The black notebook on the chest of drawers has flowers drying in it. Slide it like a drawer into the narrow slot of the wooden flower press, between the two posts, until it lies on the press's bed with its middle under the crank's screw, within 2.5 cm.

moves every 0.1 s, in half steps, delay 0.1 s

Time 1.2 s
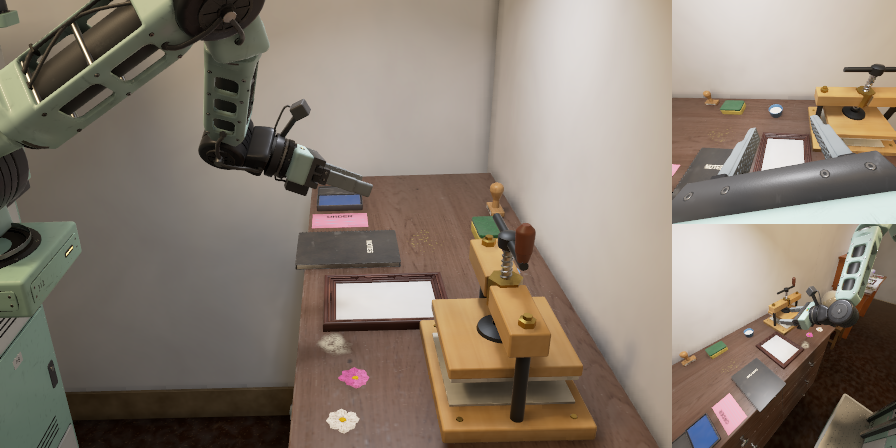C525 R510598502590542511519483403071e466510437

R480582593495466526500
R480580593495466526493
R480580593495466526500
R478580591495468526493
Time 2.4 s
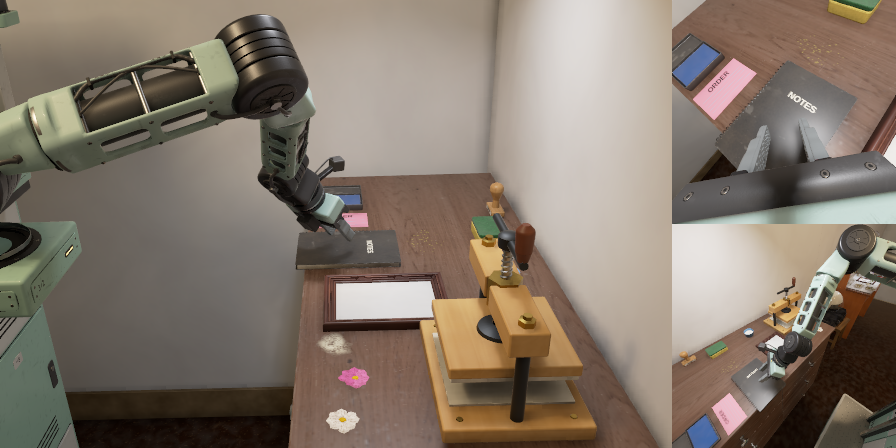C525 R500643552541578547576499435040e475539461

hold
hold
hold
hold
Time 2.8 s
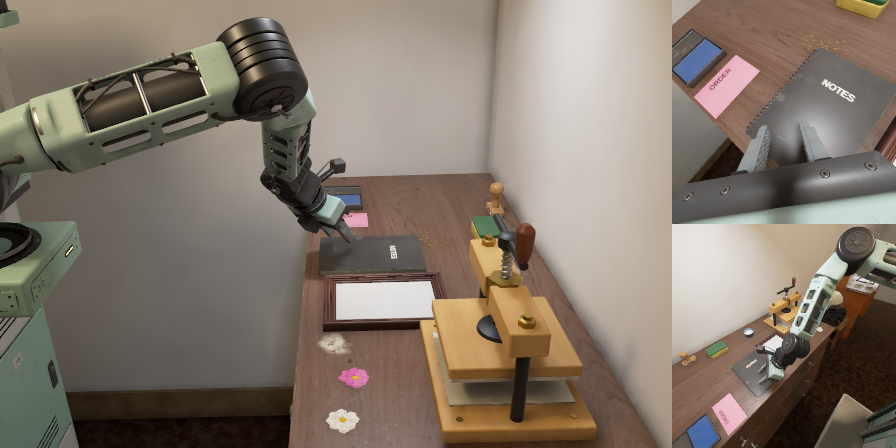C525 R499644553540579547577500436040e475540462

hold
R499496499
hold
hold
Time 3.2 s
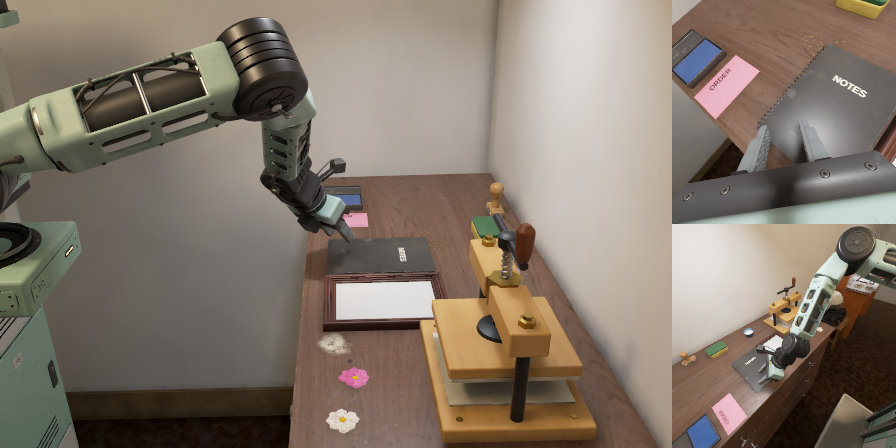C525 R499643553540579547576500436040e475540462

hold
R501498499
R517502496500502500500
R537504493500504500500
R551508489500508500500
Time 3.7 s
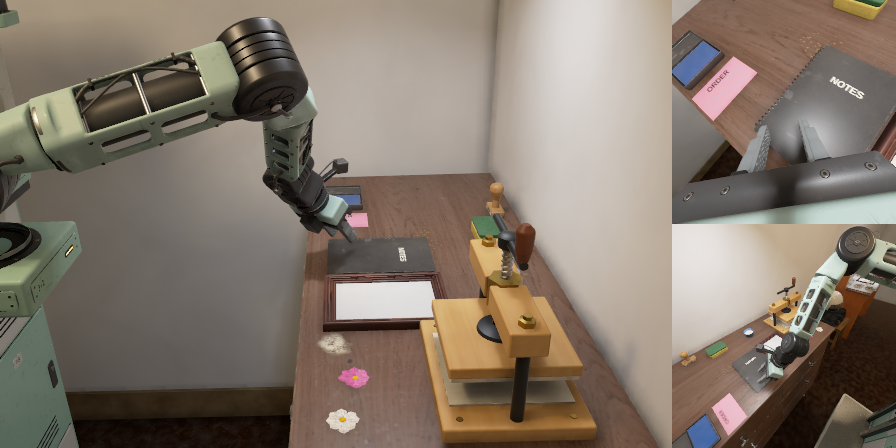C525 R502644552540579547576500435040e475540462

R553508489500508500500
R541516491500506500500
R522522496500504500500
R507522498
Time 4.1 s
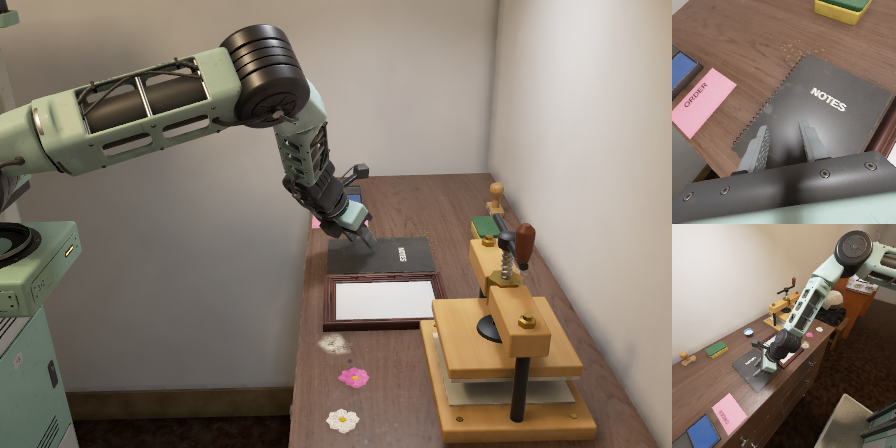C525 R511647550542579545573500432040e476542462

R501514499
R499510499
R493510499
R479510499
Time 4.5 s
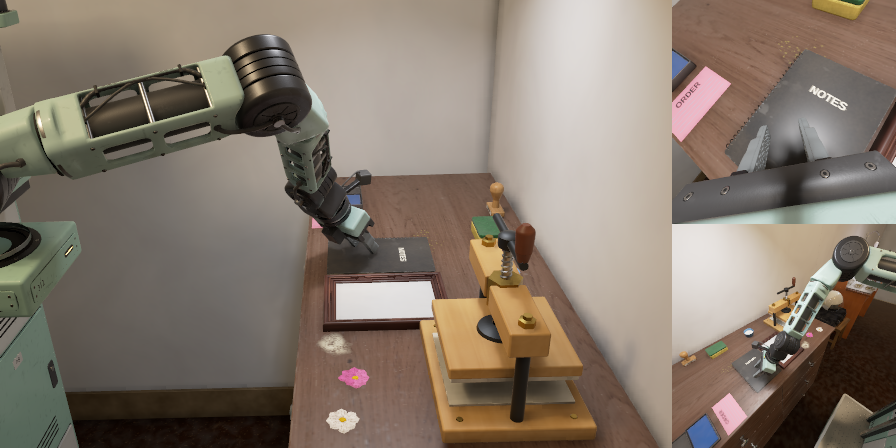C525 R512649550543578545572500431040e476545462

R460510502
R439510504
R431510507
R428508507
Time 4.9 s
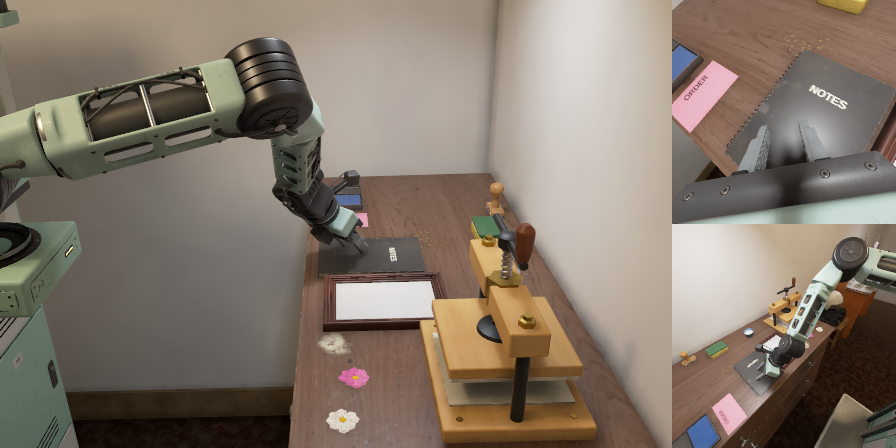C525 R505649551544578545572500431039e477546461

R429508506
R438508505497500503500
R451508503
R468508503
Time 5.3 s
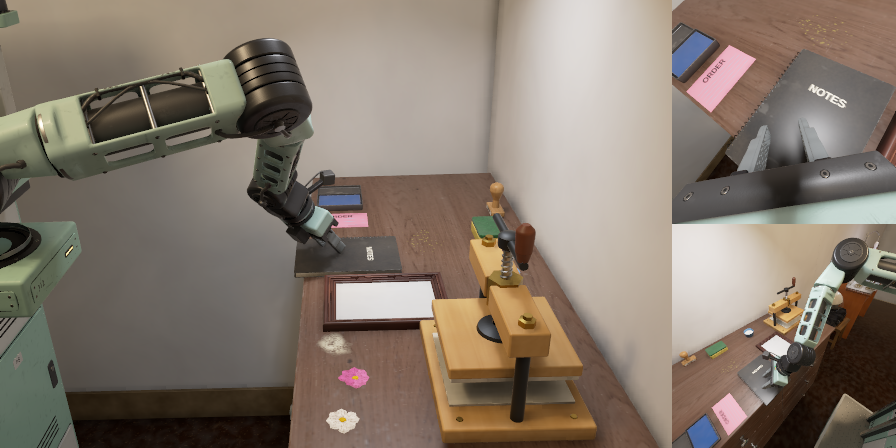C525 R494649552544578545572500430039e476546462

hold
hold
R490506499500498500500
R487498499500498494500
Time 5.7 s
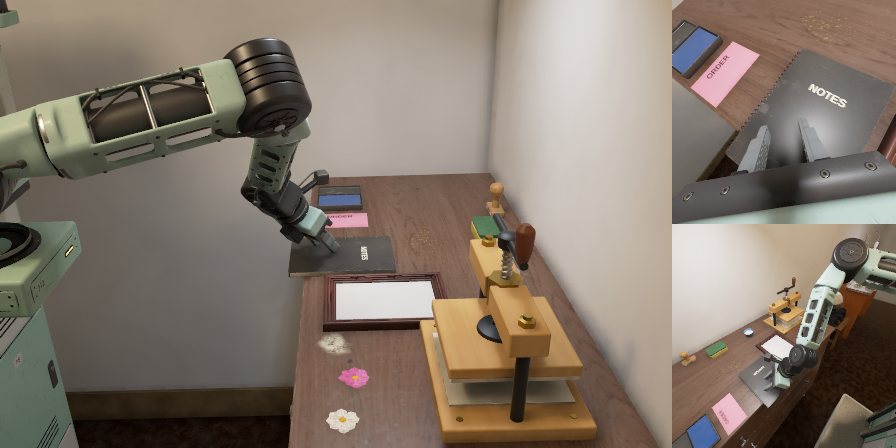C525 R492649552544578545572500430039e476546463

R484484499499500486500
R482468499498500476500
R479458499496500469503
R470468497489500465500
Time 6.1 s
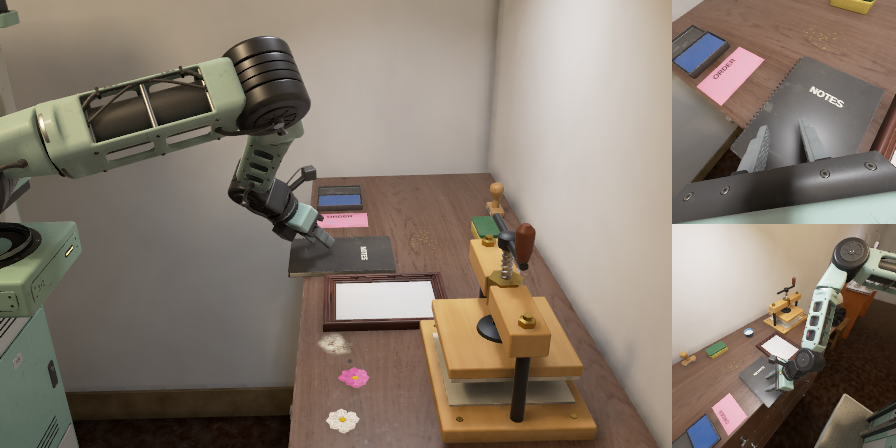C525 R489645552552573544571491430040e476546464

R464480494482500467504
R461492492475502468500
R460496490472502471506
R457498490472502471500
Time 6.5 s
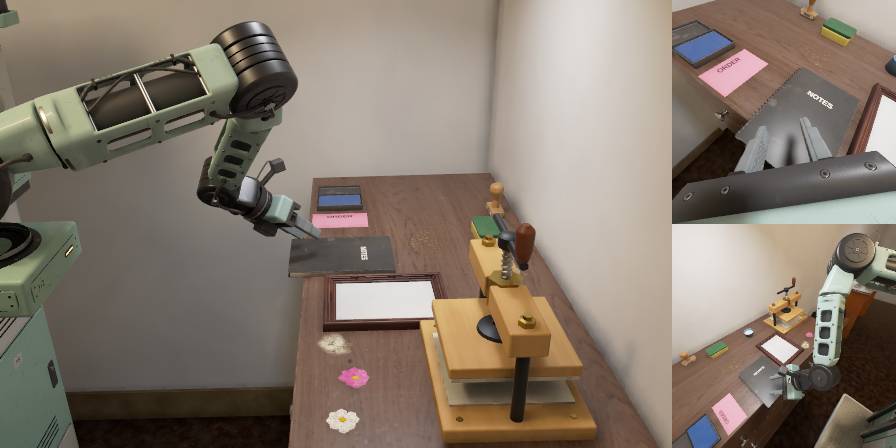C525 R482642551568565535567467433046e471543475

R460498490472502471500
R460500490470502470500
R461500492470502470504
R464500492470502470500
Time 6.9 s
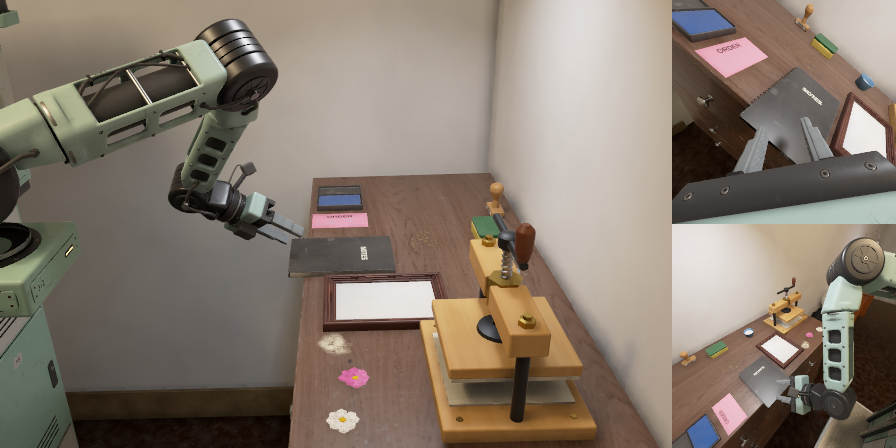C525 R475642549580556522557442442050e462544490

R470502491472502471500
R477504492472502471500
R480506495472502471503
R484508496472500471500
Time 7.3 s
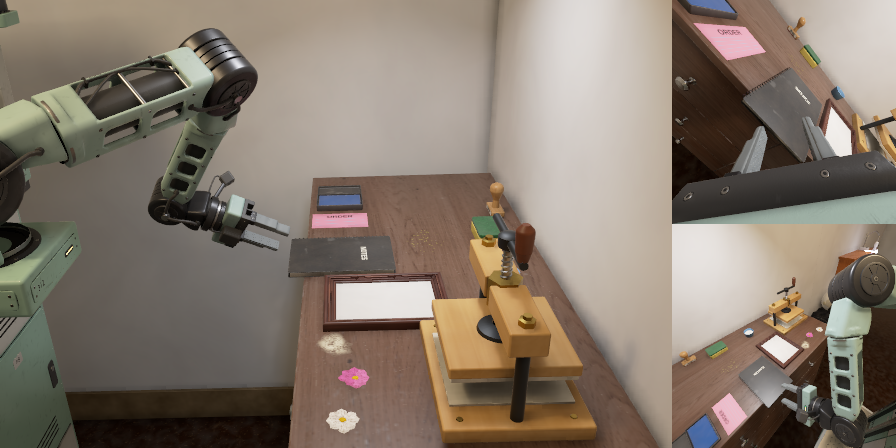C525 R470643547590543512543422455053e453548502

R490508496472500471500
R493512496472500471500
R494512497472500471504e444538543
R497514497472500471500e434532545
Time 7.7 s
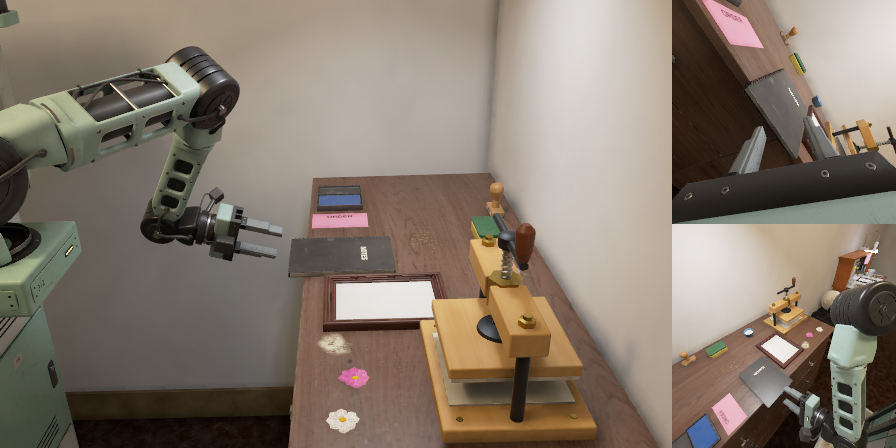C525 R468645547596526505527408472057e444556511

R497512500472498471500e428530545
R499512499473498473500e428534540
R497510497476500475503
R496510499479500481500e449534523
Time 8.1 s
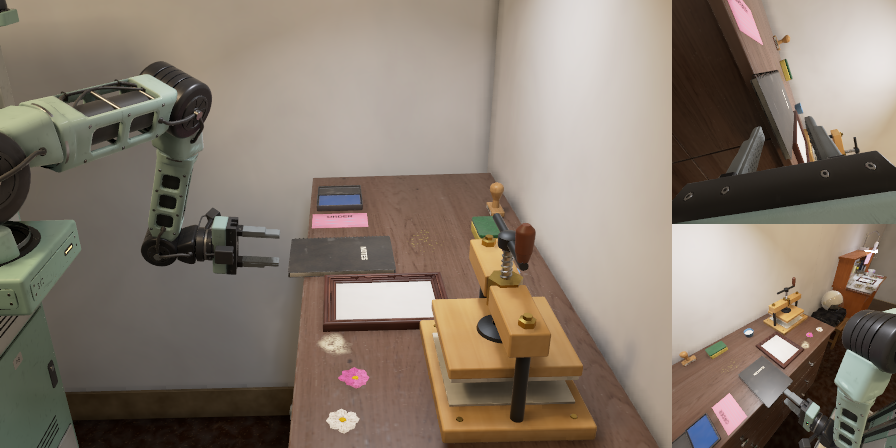C525 R468648547600508502508401491060e431563519

R497504500485500486500e455522519
R497502503491500492500
hold
R499500499500500500500
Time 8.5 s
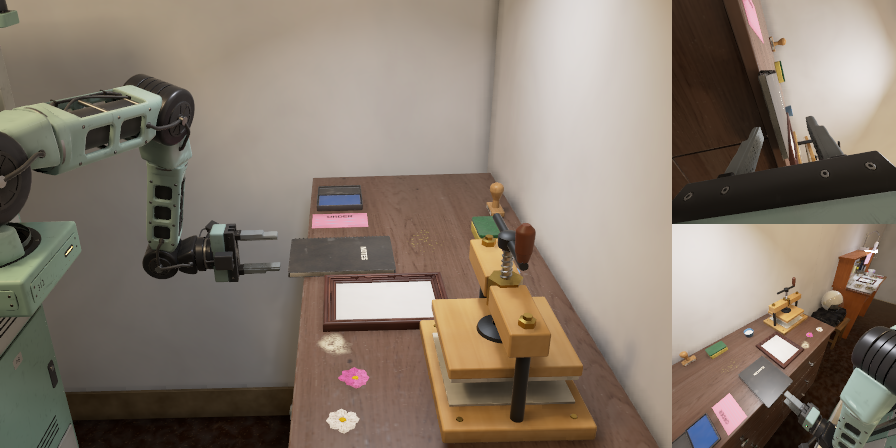C525 R467649547600500502500400500060e422568523

hold
hold
R515504498500500500490
R533510500500500500478
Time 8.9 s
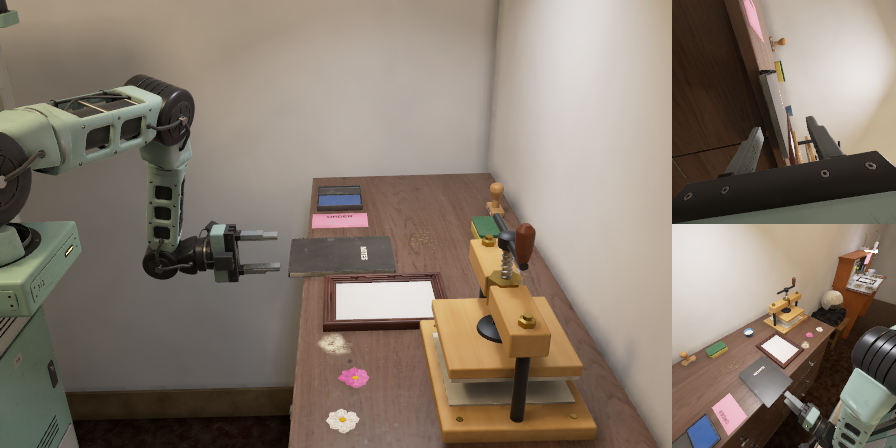C525 R468649547600500502500400500060e422568523

R544514500
R544512500500500500470
R541508500
R534504501
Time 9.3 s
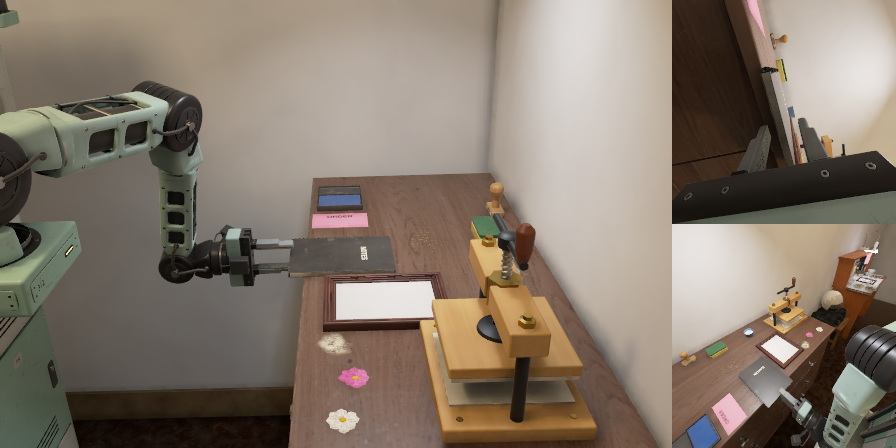C525 R476651546600500502500400500030e425570522

R521502501
hold
hold
R499498499500500500470
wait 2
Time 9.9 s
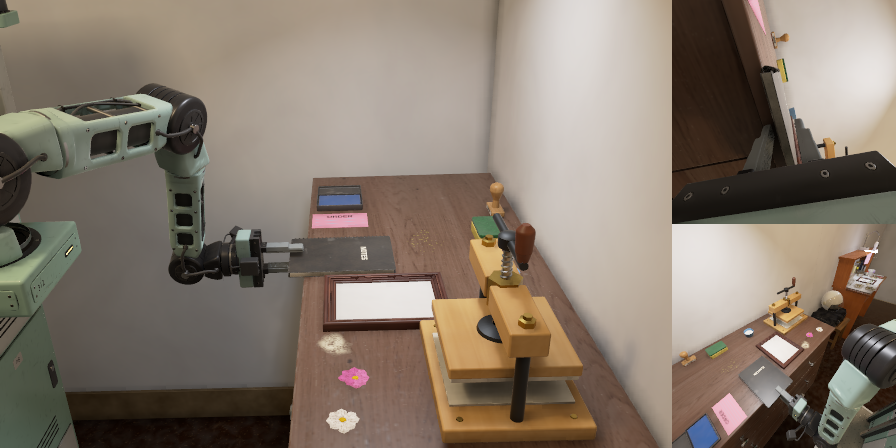C525 R480652547600500502500400500030e427571521

hold
hold
hold
hold
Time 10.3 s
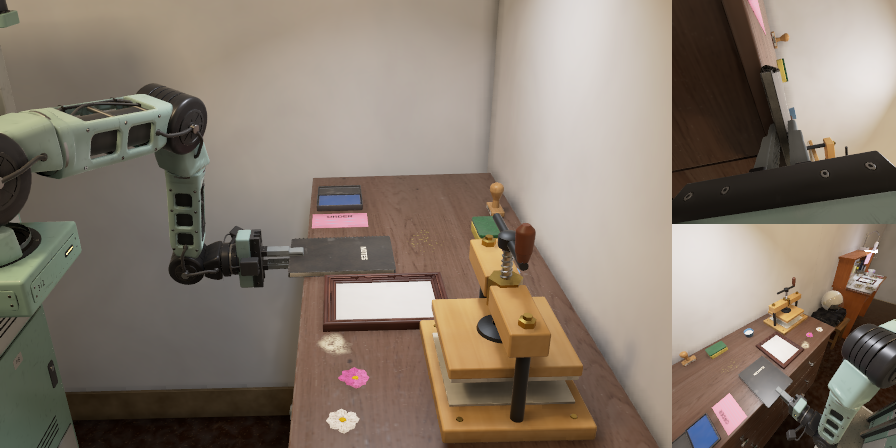C525 R480652547600500502500400500013e428571521

hold
R498478493
R499456483
R500438473501500499500
R501436463
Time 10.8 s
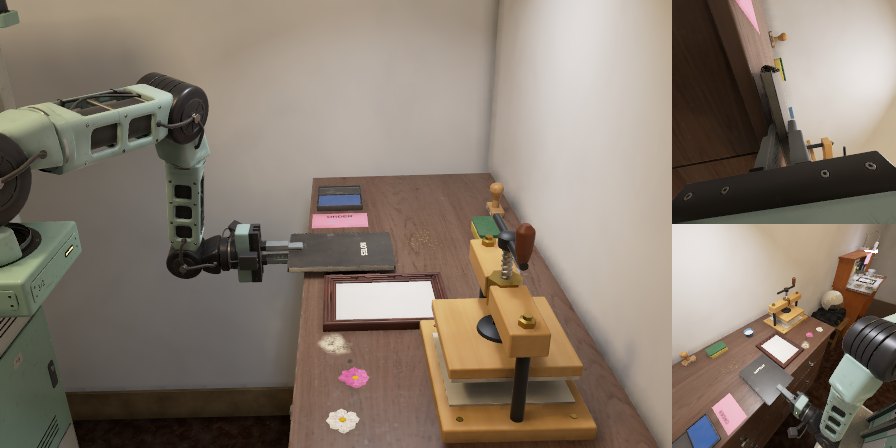C525 R480647545600501502501400500013e429566520

R505446442
R505462421500502500500
R507480401e511468491
R508488388500500500500e500478497
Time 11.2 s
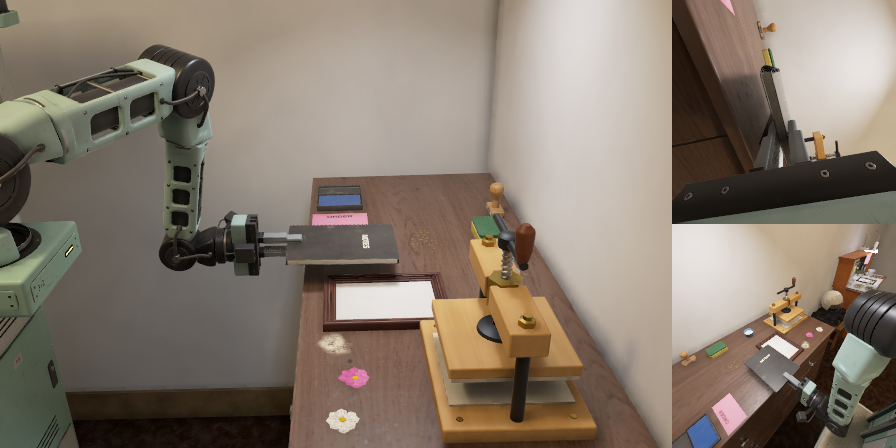C525 R481638532600503502503400500013e433555518

R507494384500500500500e508492494
R507494381499502501500e507496495
R508494382e503502500
R507494384500502500500e508512497
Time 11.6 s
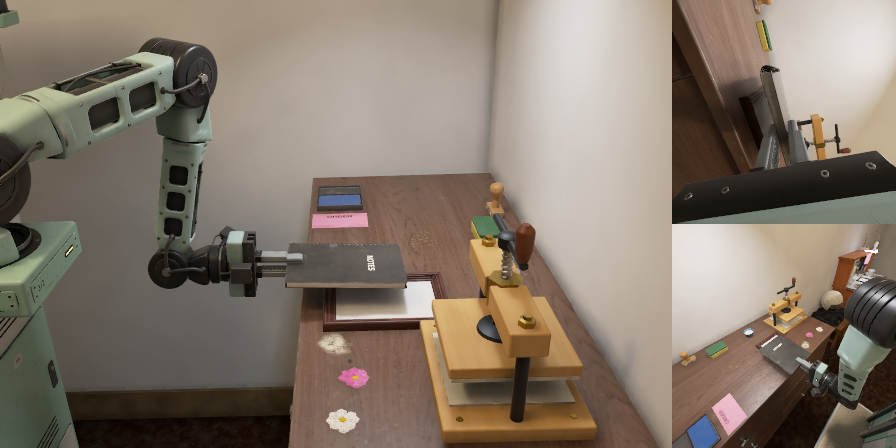C525 R482638509600505502505400500013e435551516

R505494382501502501500e508520497
R507494381e510526498
R507494384499502501500e518534492
R508496382499502501500e515544495
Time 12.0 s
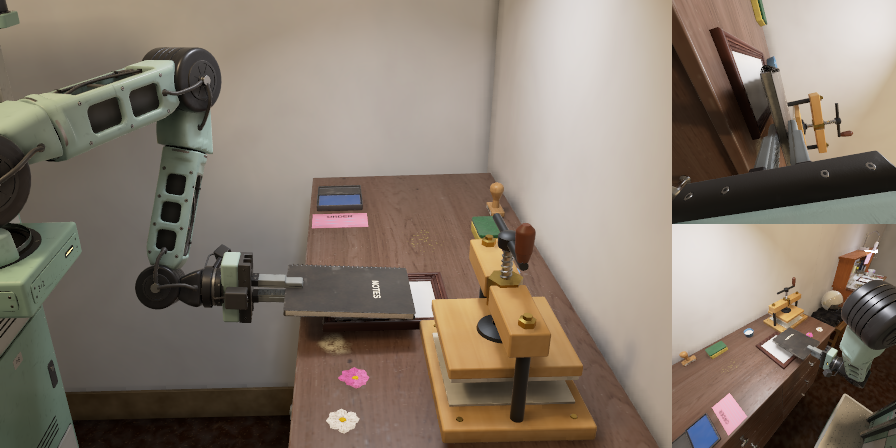C525 R483637485600507502507400499013e436553516

R507496384e511556497
R505500391500502500500
R506500394500502500500e507572495
R506500399500502500500e509574490
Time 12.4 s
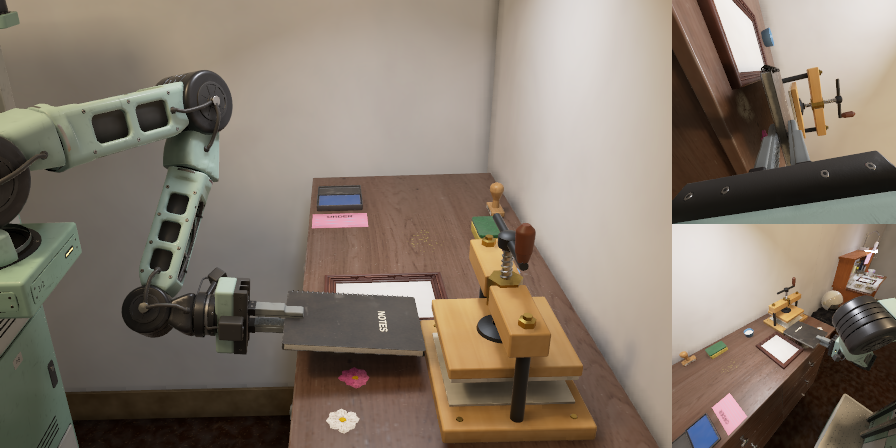C525 R484637463600510501510400500013e440563514

R504500419e515566484
R503500438499502499500e525546476
R501500466
hold
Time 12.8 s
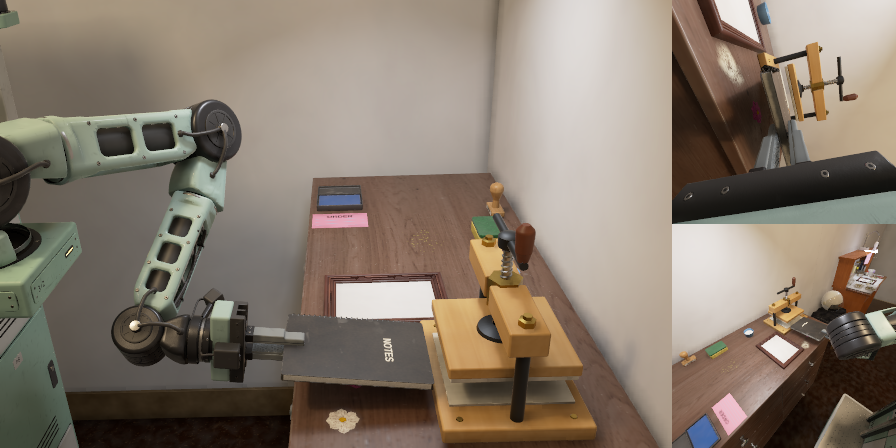C525 R485637447599511500511401500013e443576511

hold
hold
hold
R518498501
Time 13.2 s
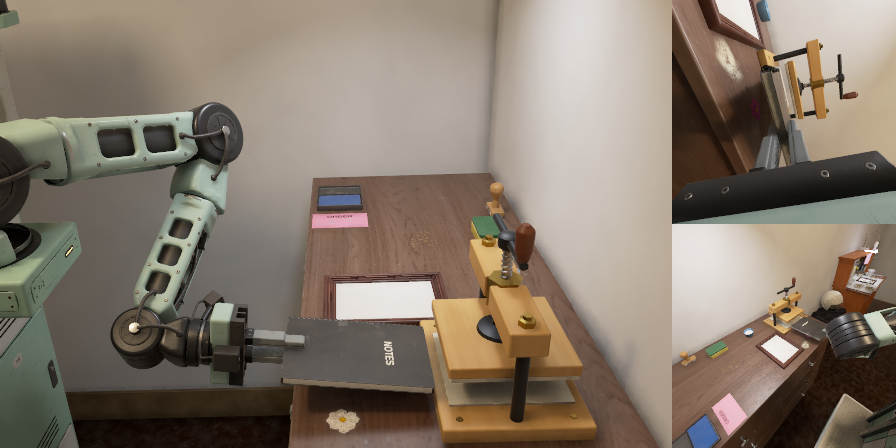C525 R485638447599511500511401500013e444577510

R538498500
R557498501501500496500
R561498502e517484491
R565500500e514486494
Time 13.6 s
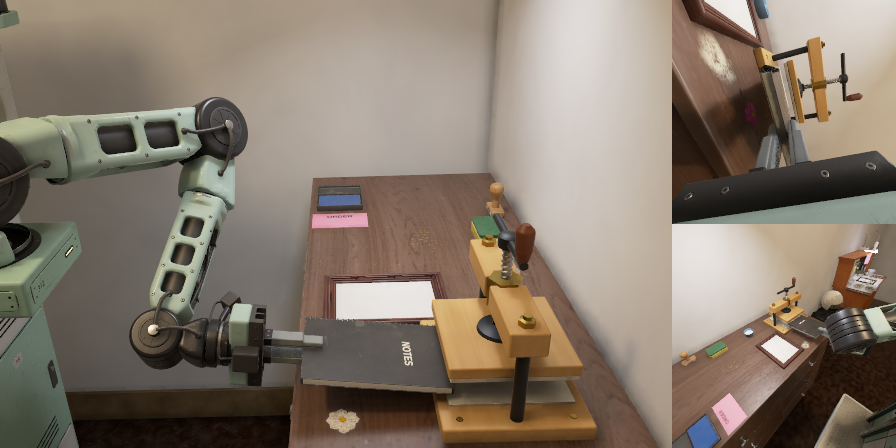C525 R494638447599510500510401500013e446574509

R565500500e515490489
R565500500e519486488
R565500503e517490488
R564500502
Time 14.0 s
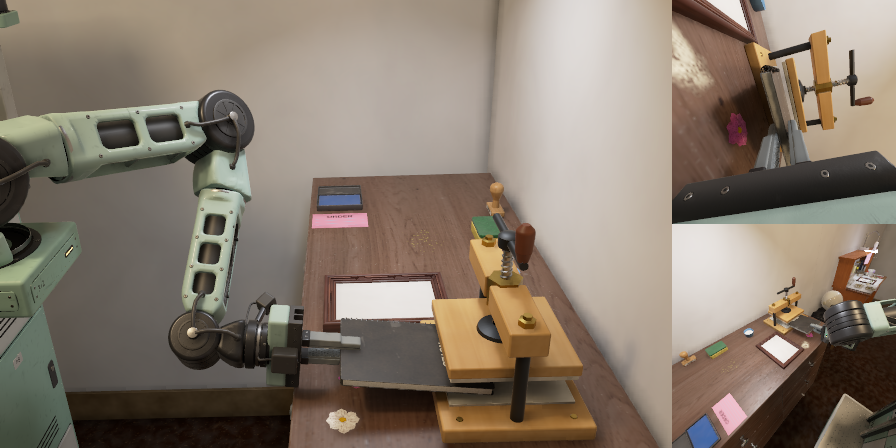C525 R507639447599510500510401500013e449572506

R564500502
R564500502
R561498502e516496485
R552500499e514498488
